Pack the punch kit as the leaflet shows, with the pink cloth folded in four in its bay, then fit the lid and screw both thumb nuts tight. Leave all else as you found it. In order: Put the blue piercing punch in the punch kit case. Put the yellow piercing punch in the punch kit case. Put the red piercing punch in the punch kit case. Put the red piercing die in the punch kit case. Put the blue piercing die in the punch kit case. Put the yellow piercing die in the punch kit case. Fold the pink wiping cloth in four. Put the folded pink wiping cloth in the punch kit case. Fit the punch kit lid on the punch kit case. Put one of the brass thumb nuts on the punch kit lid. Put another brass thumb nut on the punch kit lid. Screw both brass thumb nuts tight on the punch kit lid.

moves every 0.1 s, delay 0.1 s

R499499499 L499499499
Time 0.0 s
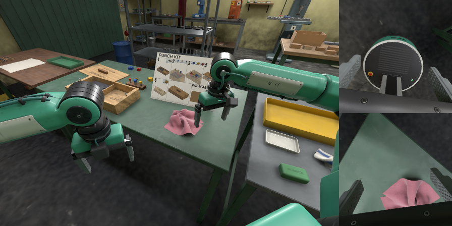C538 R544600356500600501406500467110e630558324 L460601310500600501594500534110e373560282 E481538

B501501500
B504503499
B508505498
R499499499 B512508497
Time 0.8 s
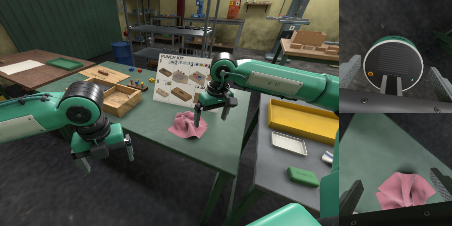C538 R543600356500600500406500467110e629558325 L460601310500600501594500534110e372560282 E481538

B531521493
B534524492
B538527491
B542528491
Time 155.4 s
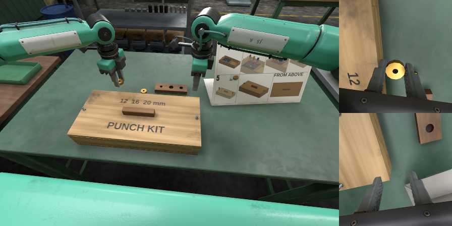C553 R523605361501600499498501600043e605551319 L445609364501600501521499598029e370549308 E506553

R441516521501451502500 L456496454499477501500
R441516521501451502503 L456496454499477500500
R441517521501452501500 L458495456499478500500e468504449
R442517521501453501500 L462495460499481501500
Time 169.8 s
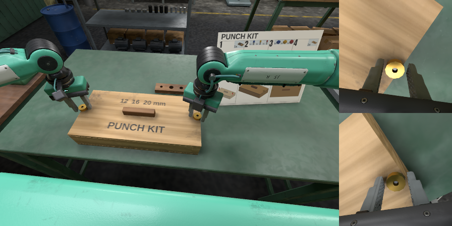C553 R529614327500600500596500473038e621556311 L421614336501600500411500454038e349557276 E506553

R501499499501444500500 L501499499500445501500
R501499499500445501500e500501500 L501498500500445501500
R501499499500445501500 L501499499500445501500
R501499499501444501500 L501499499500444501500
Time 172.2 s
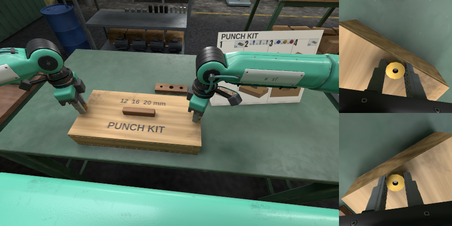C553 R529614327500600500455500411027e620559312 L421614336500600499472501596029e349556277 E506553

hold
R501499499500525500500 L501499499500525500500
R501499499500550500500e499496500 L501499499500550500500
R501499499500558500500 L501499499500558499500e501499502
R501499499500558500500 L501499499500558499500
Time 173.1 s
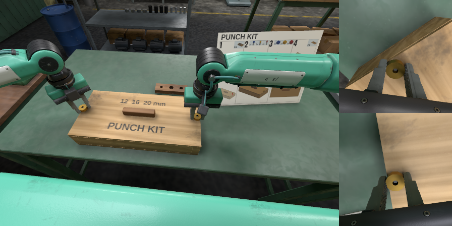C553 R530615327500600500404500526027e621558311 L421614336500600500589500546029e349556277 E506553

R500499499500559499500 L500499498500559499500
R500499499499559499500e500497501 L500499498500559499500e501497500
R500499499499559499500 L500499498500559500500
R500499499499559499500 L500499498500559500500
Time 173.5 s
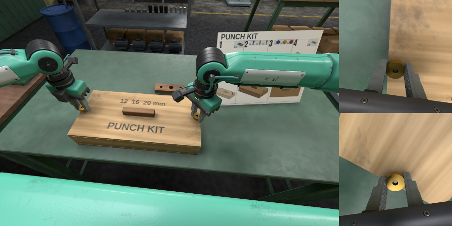C553 R529614327500600500450500587027e620557311 L421614336500600501595500469029e349556277 E506553

R500499499499559499500 L500499498499559499500
R500499499500559499500 L500499498499559499500
R500499499499559500500e499497500 L500499498500558500500
R500499500499559500500 L500499499500559500500
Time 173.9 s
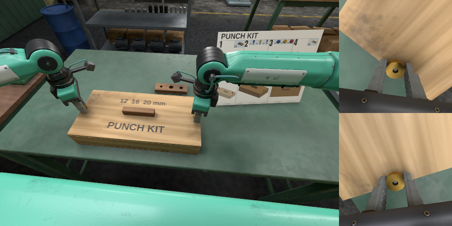C553 R530614327500600500547500588027e621556311 L421614336500600501525500403029e349556277 E506553

R500499500499559499500 L500499499499559499500e501498502
R500499500499559499500 L500499499499559499500
R500499500500559500500 L500499499500559500500
R500499500500559500500 L500499499500559500500
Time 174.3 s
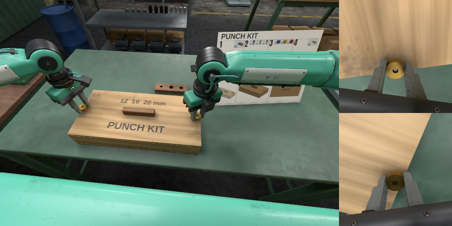C553 R529614327500600500598500518027e621556311 L421614336501600500440500420029e349556277 E506553

R500499500500559499500e498495501 L500499499500559500500e501499502
R500499500500559499500 L500499499500558500500
R501499500499559499500 L500499499500559499500
R501499500499556499500 L500499499500556499500e500498500
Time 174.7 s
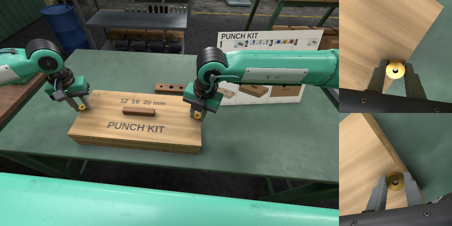C553 R529614327499600500576501434027e621555311 L421614336500600500400500497029e349556277 E506553

R501499500500541499500 L500499499500540499500
R501499500500523499511 L500499499500523500510
R501499500499510499500 L500499499500511500509
hold
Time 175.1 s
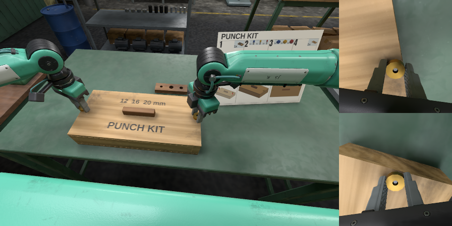C553 R529614327499600500532501405038e621554311 L421614336499600500412500548039e349556277 E506553

R501499499500500500500
R501500499501496500500 L501498499500496500500
R501500499501477500500 L502498499500476500500
R501499498500456500500 L501499499500455500500
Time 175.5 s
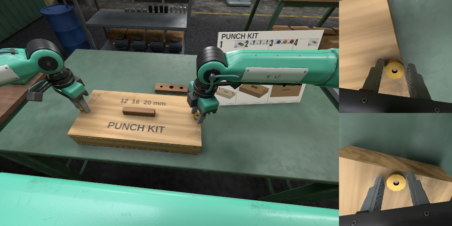C553 R529614327500600500538500408038e621555311 L421614336500600500410500543038e349556277 E506553

R501499499500446501500e499501500 L501500499500446501500
R501499499500444501500 L501499499500445501500
R501499499501444501500 L501498499501445501500e500496500
R501500499501444501500 L500499499501444501500
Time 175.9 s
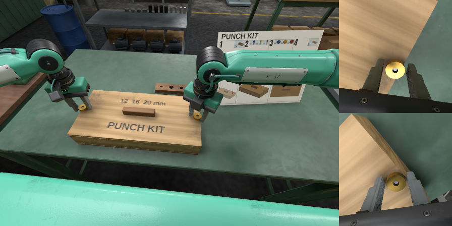C553 R529614327500600500589500454038e621555311 L421614336500600499403500475038e349556277 E506553

R501499499501445500500 L501498499500444501500
R501499499500445500500e499501501 L501499499500444500500
R500500499500444501500 L501499499500444500500
R501500499500445501500 L501499499500445501500
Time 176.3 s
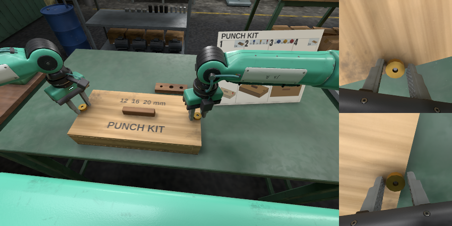C553 R529614327500600499589500545038e621557311 L421614336501600500465500406038e349556276 E506553

R501499499501445501500e499499500 L501499499500445501500
R501499499501444501500 L501499499500445501500
R501499499501444500500 L500499499500444501500e500497501
R501499499500445500500 L500499499500444500500
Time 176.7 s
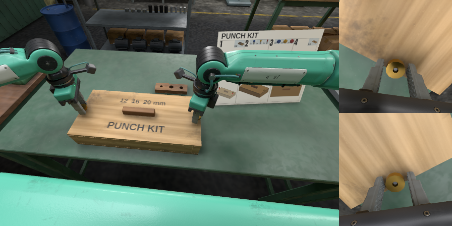C553 R529614327500600500525500597038e621556311 L421613336500600500547500412038e349555277 E506553

R501499499500444501500 L501498499500444500500
R501500499500444501500 L501499499500445501500
R501500499500445501500e500501500 L501499499500445501500
R500499499500445501500 L501499499500445501500
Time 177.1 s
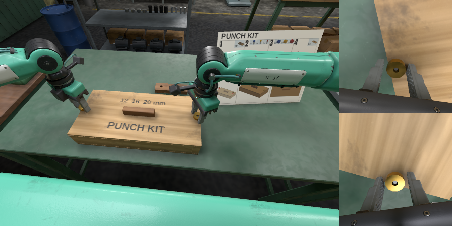C553 R530614327500600500444500583038e621557311 L421613336500600500597500477038e349556277 E506553

R500499499501445501500 L501499499500444501500
R500499499501445500500 L501499499501444501500e500499501
R501499499501444500500 L501499499501445500500
R501499499500444501500e499499500 L501499498500445500500
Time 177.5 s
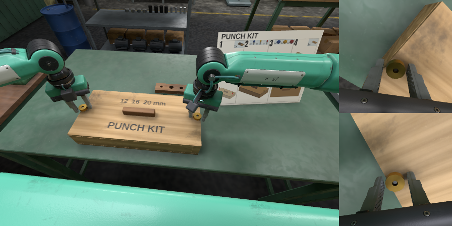C553 R529614327500600500401500514038e620558312 L421614336499600500582500557038e349556277 E506553

R501500499500444500500 L500499498500444501500
R501499499501445500500 L501499499500445501500e501496502
R501499499500444501500 L501499499500444500500
R501499499500448501462 L501498500501448500462
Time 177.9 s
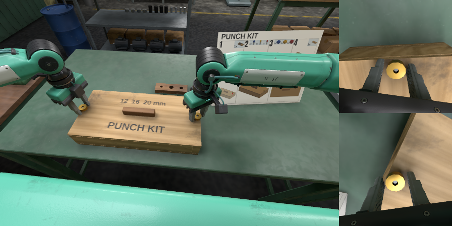C553 R529614327500600500418500443038e621558312 L421614336500600499522501598038e349555277 E506553

R501500499501468500500 L501499499501468501500
L501499499500489501500
R501499499500499500500
hold
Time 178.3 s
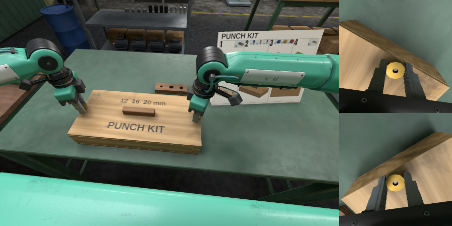C553 R529614327500600500455500411027e621559311 L421613336500600500472500596027e349555277 E506553

hold
R501499499500525500500e500497500 L501499499500525500500
R501499499500550500500 L501499499500550499500
R501499499500558499500 L501499499500559499500
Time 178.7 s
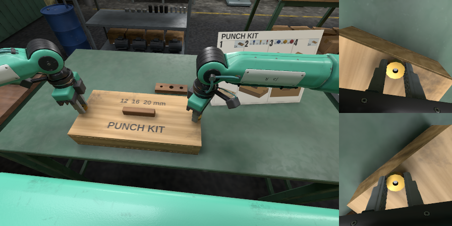C553 R529614327500600501426500433027e621559311 L421614336500600500509500600027e349556277 E506553

R501499499499558499500 L501499499500559499500
R501499499499559500500e499496500 L501499499500559499500
R501499499500559500500 L501499498499558499500e501499502
R501499499499559499500 L501499498499558499500
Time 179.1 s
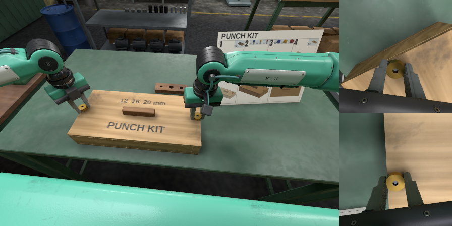C553 R530614327500600500401500516027e621557311 L421614336500600500583500555027e349556277 E506553

R501499499499559500500 L501499498500559499500
R500499499500559499500 L500499498500559499500e501497500
R500499499500559499500 L500499498499559499500
R500499499499559500500 L500499498499559499500
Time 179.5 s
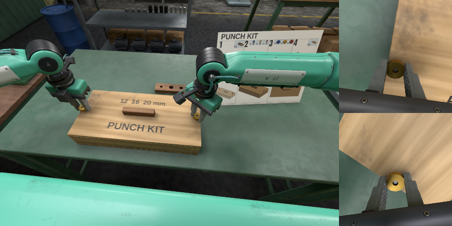C553 R529614327500600500441500581027e620557311 L421614336500600501598500480027e349556277 E506553

R500499499499559500500 L500499498499559499500
R500499499499559499500 L500499498499559499500
R500499499499559499500e498496501 L500499498499559499500
R500499499499559499500 L500499498499558499500e501499502
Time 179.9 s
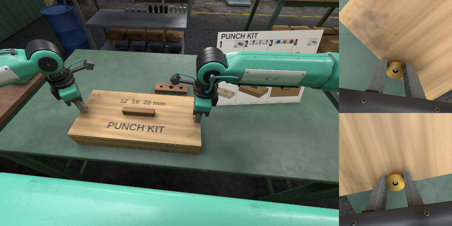C553 R529614327500600500527500596027e621557311 L421614336500600501545501411027e349556277 E506553

R500499500499559500500 L500499499499558499500
R500499500499558500500 L500499499499559500500
R500499500499558500500 L500499499499559500500e501497502
R500499500499559500500 L500499499499559499500
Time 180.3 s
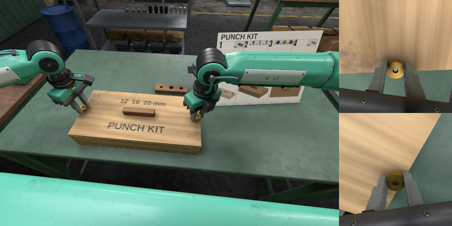C553 R529615327500600500592500540027e621556312 L421614336500600500459500409027e349557277 E506553

R500499500500560499500 L500499499499559500500
R500499500500559499500e498496501 L500499499500559500500
R500499500500559499500 L500499499500559499500
R501499500499559499500 L500499499500559499500
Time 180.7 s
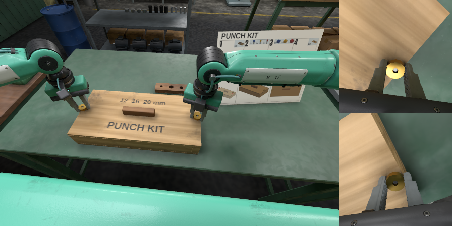C553 R529614327499600500583501444027e621555311 L421614336500600500401500485027e349556277 E506553

R501499500499557499500 L500499499500557499500
R501499500499541499500 L500499499500540499500
R501499500500523499511e498496501 L500499499500523499511e501498501
R501499500500510499500 L500499499500511499500
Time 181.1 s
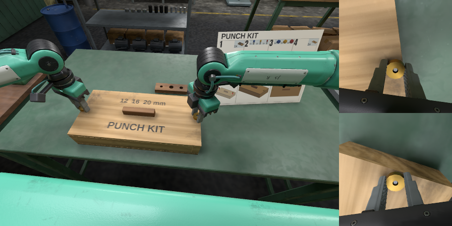C553 R529614327499600501534501406033e621555311 L421614336499600500411499546033e349556277 E506553

hold
R501500498499500500500
R501500498500496500500 L501498499500496500500
R501499499500477500500 L502498499500476500500
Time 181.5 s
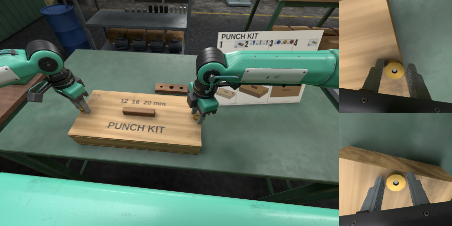C553 R529615327500600500533500406038e621555311 L420614336500600500412500547038e349556277 E506553

R501499499500456500500 L501499499500455501500
R501500499500446501500 L501499499500446501500
R500500499501445501500e500501500 L501499499500445500500e501496501
R501499499501444501500 L501499499500445500500
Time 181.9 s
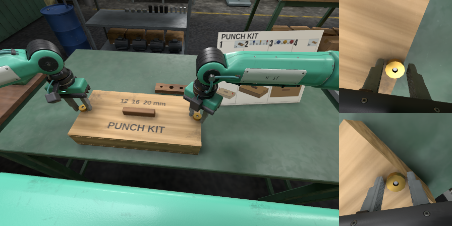C553 R529615327500600500588500453038e621556311 L421614336500600500403500474038e349556277 E506553

R501498499501444501500 L501498499500444501500
R501499499500444501500 L501499499500444501500
R501500499500444500500 L501499499500444501500
R501500499501445500500e498500501 L500499499500445501500
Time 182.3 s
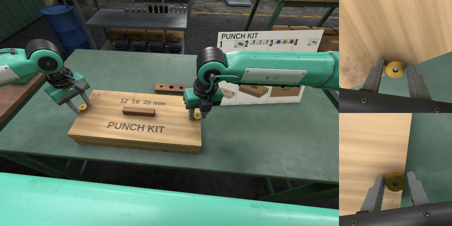C553 R529614327500600499593500536038e621557311 L421614336500600500456500410038e349556277 E506553

R500499499501445501500 L500499499500445501500
R501499499500444501500 L501499499500444501500
R501499499500445500500 L501499499500445500500e501497501
R501499499500445501500 L501499499501445500500
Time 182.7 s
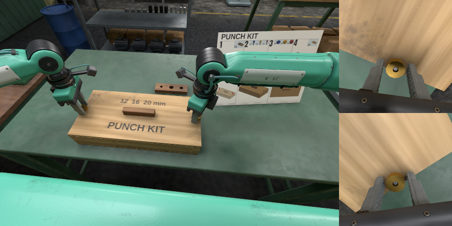C553 R530615327500600500545500589038e621557312 L421614336500600500528500404038e349557277 E506553

R501499499500444501500e500501500 L501498499501444501500
R501500499501444501500 L501499498500444501500
R500500499501445501500 L501499499500445500500
R501499499500445501500e499500500 L500499499500445500500
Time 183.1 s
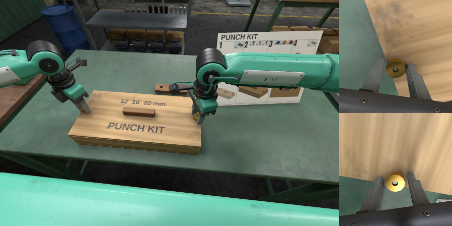C553 R529615327500600500453500589038e621559312 L421615336500600501594500466038e349556277 E506553

R501498499500444500500 L500499499500444501500
R501499499501444500500 L501499499500444501500e501499503
R500500499501444501500 L501499499500444500500
R501500499500444501500 L501499499500444500500
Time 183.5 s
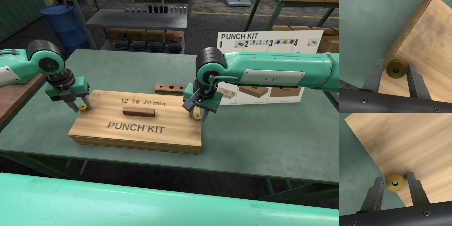C553 R529615327500600500403500523038e621558311 L421614336500600500587500549038e349556277 E506553

R501499499500445500500 L501499499500445501500e501497502
R501499499500445500500e498499501 L501498499500445501500
R501499499500444501500 L501498499501444501500
R501499499501445501500 L501499499501445501500
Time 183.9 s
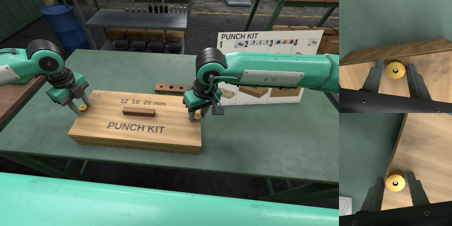C553 R529615327500600500412500452038e621559311 L421615336500600500532500595038e349555277 E506553

R501500499501448501462 L501500499500448500462
R500499499500468500500 L501499499500468500500
R501500499500489500500 L500499499500489500500
hold
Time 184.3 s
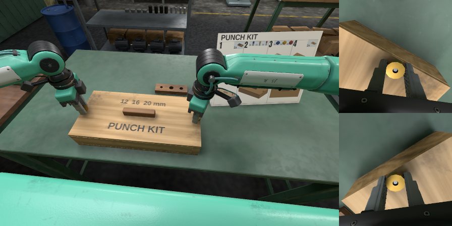C553 R529615327500600500455500411028e621560311 L421615336500600500473500596028e349556277 E506553

hold
L501499499
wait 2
R501500499500525499500 L501499499500525500500
R501500499500550499500e499497501 L501499499500550500500e501502502
